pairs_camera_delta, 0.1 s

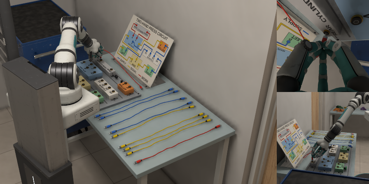R -252 -247 2620, 34 33 88, -59 -65 47, 7, tips 0 -12 147, 11 -3 147, 8 10 148, -6 8 147, -9 -3 147. Base. Camera 1346, 0 -83 -55

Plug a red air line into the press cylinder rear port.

position x=+1 y=+4 z=+2 rotation rx=-0.1 ry=+0.1 rz=+0.0 grip=-1 thumb thumb_x=+0 thumb_y=+2 thumb_z=-1 index index_x=-1 index_y=+1 index_z=-1 middle middle_x=-2 middle_y=-2 middle_z=-1 ring ring_x=+2 ring_y=-19 ring_z=-11 little little_x=+8 little_y=+15 little_z=-7
